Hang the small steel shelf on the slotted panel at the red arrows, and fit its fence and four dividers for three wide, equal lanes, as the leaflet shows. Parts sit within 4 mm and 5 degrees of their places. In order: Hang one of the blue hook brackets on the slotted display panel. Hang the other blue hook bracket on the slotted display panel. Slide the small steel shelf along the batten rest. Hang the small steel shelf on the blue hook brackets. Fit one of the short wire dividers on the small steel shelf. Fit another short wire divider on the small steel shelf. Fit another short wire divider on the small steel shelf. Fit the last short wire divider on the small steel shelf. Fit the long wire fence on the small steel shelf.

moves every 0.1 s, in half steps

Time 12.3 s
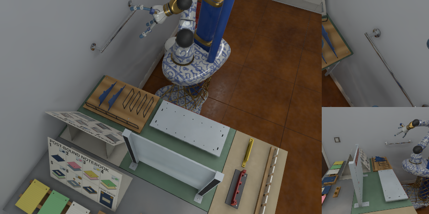C561 R474702487414551502493484598142t500418647i571541647m429541647e547686563

hold
Rt500506500i495497500m505497500
R500498500t500512500i490494500m510494500
Rt500511500i490494500m510494500
Rt500509499i491495499m509495499
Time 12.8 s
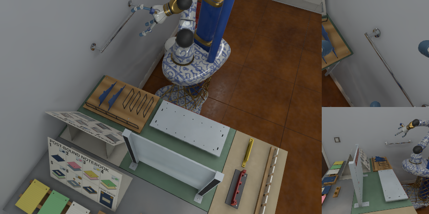C561 R474702487414551502493484598123t500430647i560535647m440535647e547686563

Rt500506500i491495500m509495500
Rt500505500i490495500m510495500
Rt500506500i490494500m510494500
Rt500507500i490494500m510494500
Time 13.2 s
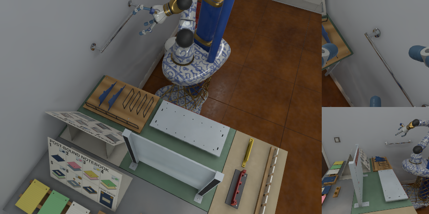C561 R474702487414551502493484598100t500438647i548528647m452528647e547686563

Rt500508500i490494500m510494500e488500503
Rt500508500i490494500m510494500e473502506
Rt500508500i490494500m510494500
Rt500508500i490494500m510494500
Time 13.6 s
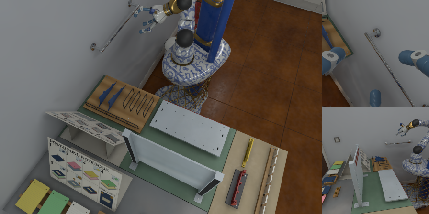C561 R474702487414551502493484598075t500448647i536521647m464521647e544687564

Rt500508500i489494500m511494500
Rt500511500i489494500m511494500
Rt500512500i490494500m510494500
Rt500512500i495497500m505497500
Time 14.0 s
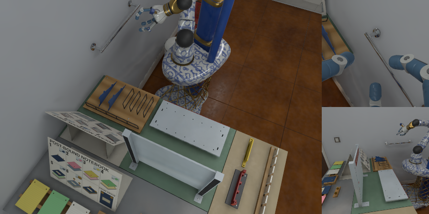C561 R474702487414551502493484598047t500462647i524514647m476514647e544686564

Rt500512500i496498500m504498500 B500501501
Rt500509500i499499500m501499500 B498505507
Rt500508497i488493495m512493495 B494511517
Rt500502500i499499500m501499500 B491518528
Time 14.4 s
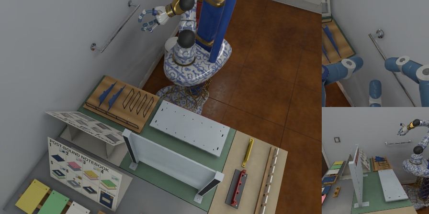C561 R479702483414551499489484598028t500474645i517510645m483510645e545686562

Rt500504499i495497498m505497498 B488525537
Rt500513496i487493494m513493494 B485530545
Rt500500501i502502501m497502501 B483533551
Rt500497502i507504503 B482535554
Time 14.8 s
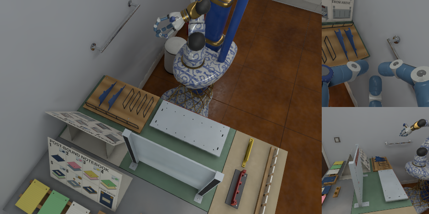C561 R495702470415551489478484596014t500481644i511507643m489507643e553686557

Rm490506504 B481536554
B482535552
B484531547
Ri501501500 B487526540
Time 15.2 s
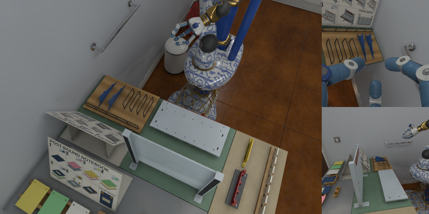C561 R522702457418551474462484591032t500475647i521512647m479512647e562686552

B490520530
B494513519
B497506509
hold
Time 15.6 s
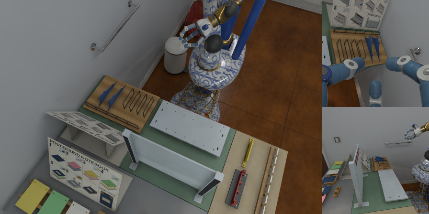C561 R529702454419551470457484589033t500475647i521513647m479512647e566686551

hold
hold
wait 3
R497498497498502499500
R491496490497504501500
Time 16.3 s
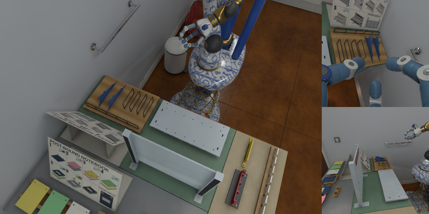C561 R529702453419551471458485589033t500475647i521513647m479512647e566686550

R485496480495506502500
R479494473492510503500
R472494468489512506500
R466494463486514507500
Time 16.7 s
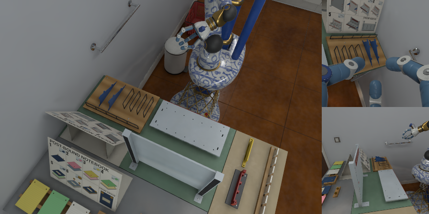C561 R524701448416548474465489593033t500475647i521513647m479512647e569681545

R458494456484516506500
R450494450482516507500
R442498447480516511500
R432504445479518513500
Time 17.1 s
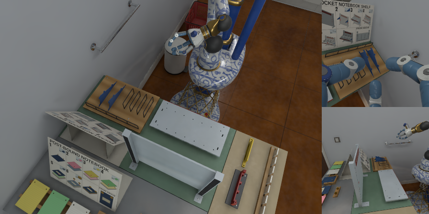C561 R515700439412542478475498597033t500475647i521513647m479512647e573673532

R425510442481518514500
R418518443481516514500
R410526446480512515500
R402534449480510515500
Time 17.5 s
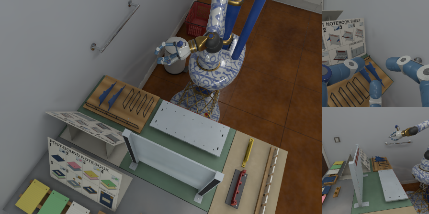C561 R496703426405529486489512599033t500475647i521513647m479512647e577666511

R396546453483508514500
R390560463486506512500
R381564479493504512500
R369548500504500521500
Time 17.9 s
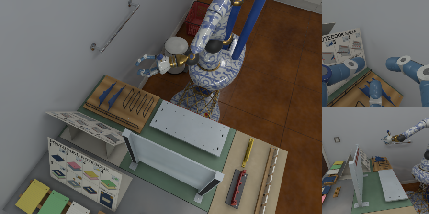C561 R471714418402520490494520598033t500475647i521513647m479513647e575666483

R372516519520494530500e455522417
R388490532529488534500e447518457
R404482537533484534500e445516481
R415492535535480530500e440516492
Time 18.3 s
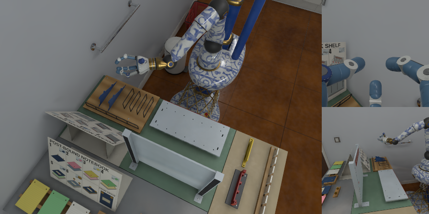C561 R447714423401499486486499599033t500475647i521513647m479513647e564670471

R420508533537478525500e436516501
R428526536536476518500e433518508
R436544542535474511500e431518518
R446558549533472503500e432518527
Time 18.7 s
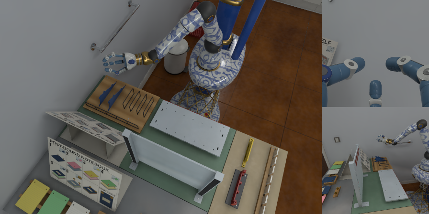C561 R431719430405492468472471591033t500475647i521513647m479513647e550674472

R455570553531470498500e435520535
R469576546525468493500e440522539
R483576530514466487500e443522541
R494572513505464478500e448522539
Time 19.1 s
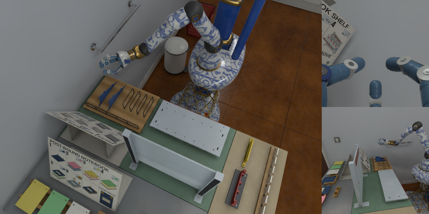C561 R424736438415503448452457577033t500475647i521513647m479513647e537679479

R504570502500464474500e454522537
R510568498497466471500e458524536
R515566500498470469500e463522536
R518562508498472469500e467522536
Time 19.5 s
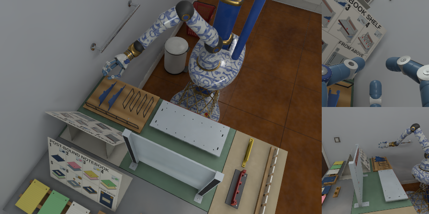C561 R425749438429516431430469564033t500475647i521513647m479513647e528684486

R520558513500476470500e471522533
R521554516499480471500e475520533
R520548519500482474500e478518532
R519542521503486477500e481516529
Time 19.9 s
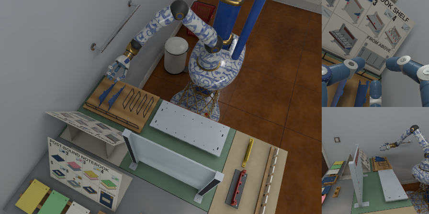C561 R430763441448531421415487551033t500475647i521513647m479513647e523688493

R517538521502488479500e485514524
R514530519503490482500e489512521
R510524517504494486500e491508516
R510518513502496490500e493506510
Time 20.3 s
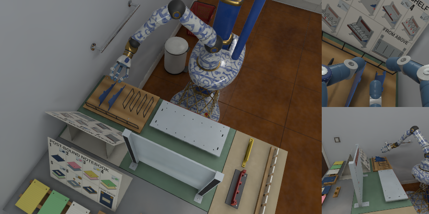C561 R434770445457539418411497545033t500475647i521513647m479513647e520690498

R506510507501496492500e497504507
R501504503
hold
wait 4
R503500499
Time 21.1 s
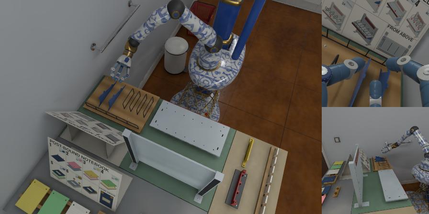C561 R434772446460541418410500544033t500475647i521513647m479513647e519691499

hold
hold
hold
R492518492
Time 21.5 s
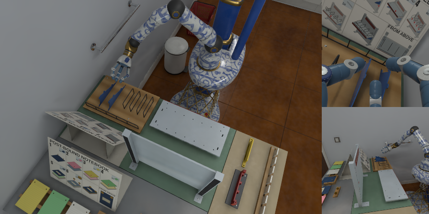C561 R435772446460541418410500544033t500475647i521513647m479513647e519691499

R485538485
R477560477
R473574471
R471582470
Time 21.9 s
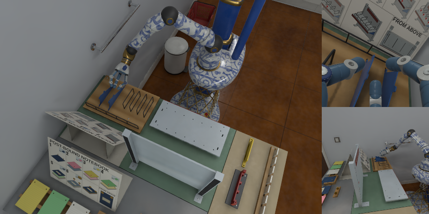C561 R430786441461541418410501543033t500475647i521513647m479513647e512700497

R470582469500500500500
R471578470
R475574472
R483558479501500503500
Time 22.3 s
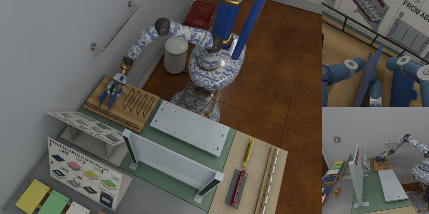C561 R424803435461541417410501543033t500475647i521513647m479513647e503715494

R489538484
R495518491
R499506497500502500500
hold
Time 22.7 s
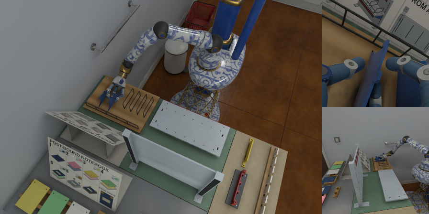C561 R423806433461541417410500543033t500475647i521513647m479513647e501720493

hold
Rt500503500i498498500m502498500
Rt500505500i496497500m504497500
Rt500505500m504497500
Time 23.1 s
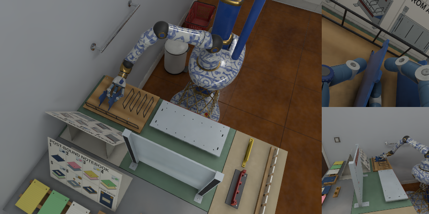C561 R423806433461541418410500543027t500479647i519511647m481511647e501720493

Rt500505500i496497500m504498500
Rt500505500i496497500m505498500
Rt500505500i496498500m505498500
Rt500505500i495498500m505497500
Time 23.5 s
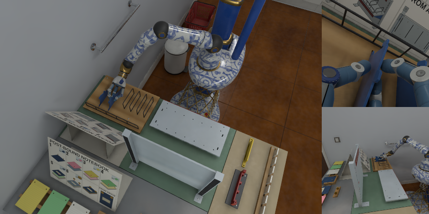C561 R423806433461541418410500543015t500485647i514508647m487508647e501720493

Rt500505500i495498500m505497500
Rt500505500i495497500m505497500
Rt500505500i495497500m505497500
Rt500501500i495497500m505497500
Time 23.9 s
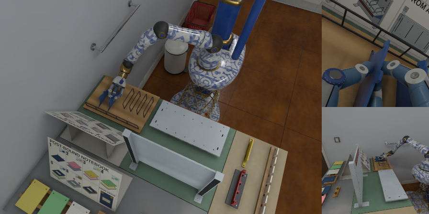C561 R423806433461541418410500543005t500490647i509506648m491506648e501720493

Rt500500499i495496499m500499499
Rt500507497i493495496m507495496
Rt500520489i481488485m520487485
Rt500529481i471482473m531481472
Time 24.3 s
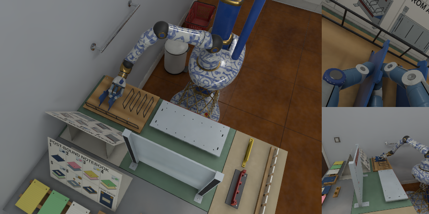C561 R423806433461541418410500543000t500491647i505504646m494504646e501720493

Rt500531478i468480468m533480467
R500496500i469480469m532480468
R500484500t500529479i468480468m532480468
R500470500
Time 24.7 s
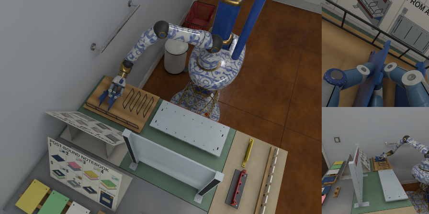C561 R423804433461541418410500543000t500492646i505505646m495504646e502719493

R500456500
R500450500
R500456500
R500468500
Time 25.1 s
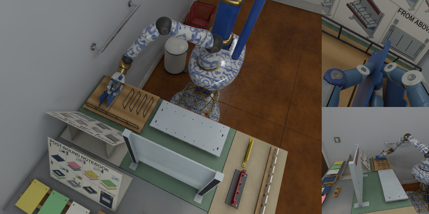C561 R423795433460541418410500543000t500492646i505505646m495505646e505712492

R500482500
hold
hold
hold
R501476498
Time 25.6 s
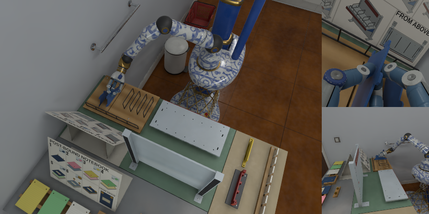C561 R423794433461541418410500543000t500492646i505505646m495505646e505711492

R505452493500504500500
R521434481503508499500
R539428465503510497500
R561442450503512497500
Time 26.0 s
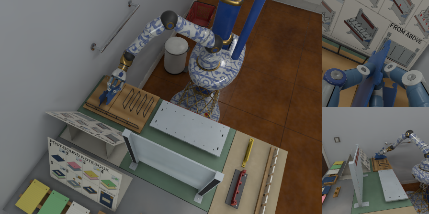C561 R427781429457542420412500548000t500492646i505505646m495505646e513699490

R578464440506516496500
R588480438506518496500
R590488437506520496500
R590490438507520494500
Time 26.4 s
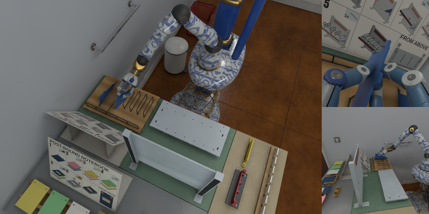C561 R445776416448546428419500559000t500492646i505505646m495505646e527686482

R590490438507522494500
R590490438507522494500
R588490438507522494500
R588488438507522494500i469480468
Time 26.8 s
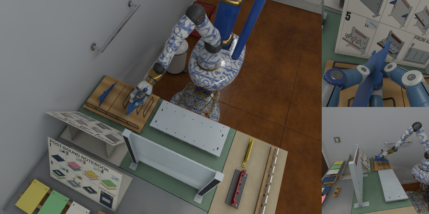C561 R462774405440551438428500570000t500492646i505505646m495505646e543678471

R589488436507520494500
R587486435505518493500
R586488437504516495500
R586488437504514495500
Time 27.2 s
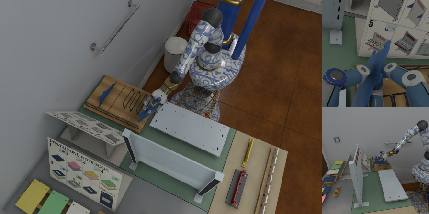C561 R483772390435556450439500579000t500492646i505505646m495505646e561675460

R586488437505510493500
R585488434505506493500e592510459
R584488436504502495500e592514463
R587486435504498495500e580514476
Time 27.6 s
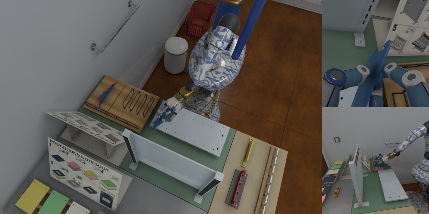C561 R502770377435561455443500582000t500492646i505505645m495505646e580677453

R586486437504494495500e550508489
R585490439504490495500e520502500
R584492441505488493500e500498504
R586490441505484493500
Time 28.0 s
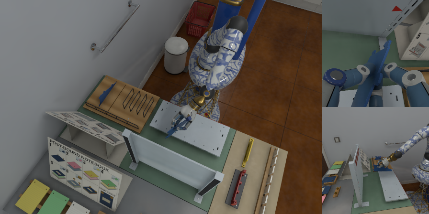C561 R519768365440564453438500579000t500492646i505505645m495505646e586678452

R587488440505482493500
R585490439505480493500
R584490441505478493500
R586490441505476493500
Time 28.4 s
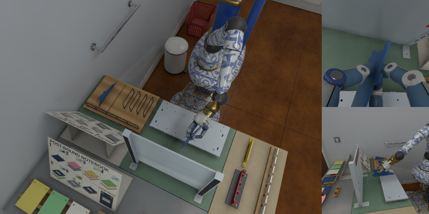C561 R540766350451569448427499568000t500492646i505505645m495505646e585678450

R584490441505476493500
R583490438505476493500
R581490435505478493500
R568492427504480495500
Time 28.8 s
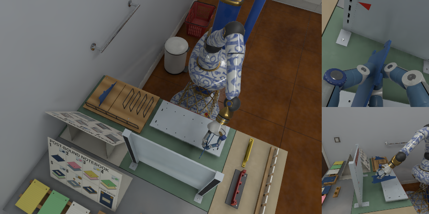C561 R559764337463574443417500555000t500492646i505505645m495505646e582682445

R550496419503482497500
R522500414503484497500e483552443
R500502415501486498500
R486504431499490497500
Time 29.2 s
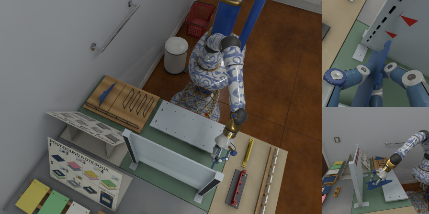C561 R566764319471576442411500545000t500492646i505505645m495504646e579693433

R479504452498494499500
R484500476
hold
R498498499
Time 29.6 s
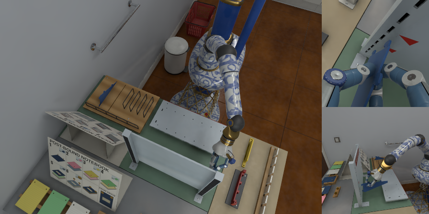C561 R563765312472576441410500543000t500492646i505505645m495505646e576698429

hold
R498500499
R497500488
R494500478503498499500
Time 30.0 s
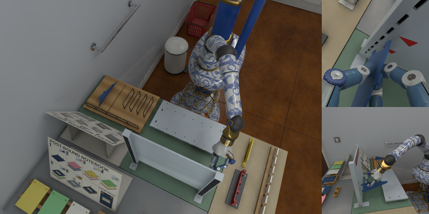C561 R563765311472576441410500543000t500492646i505505645m495505646e576700428

R495502481
hold
hold
hold
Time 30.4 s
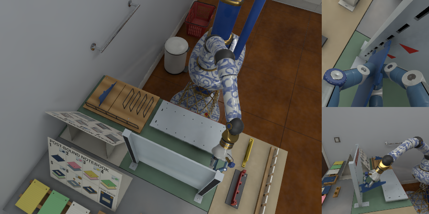C561 R562765309473576441409500542000t500492646i505505645m495505646e575703426

R495496491
R494496484501500503500
R494498489
R500498496500500500500
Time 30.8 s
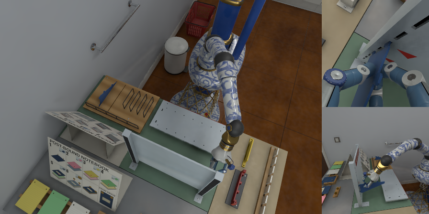C561 R561765306472576442409499542000t500492646i505505645m495505646e575706424

hold
hold
R495500496
R493500491
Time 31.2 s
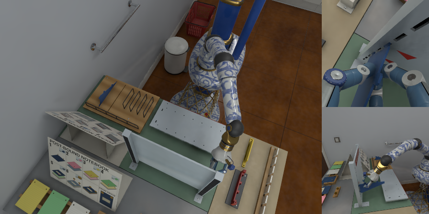C561 R561765306473576442409499542000t500492646i505505645m495505646e574706423

R495506491
R498510495
R500514500i469480469
R500514500
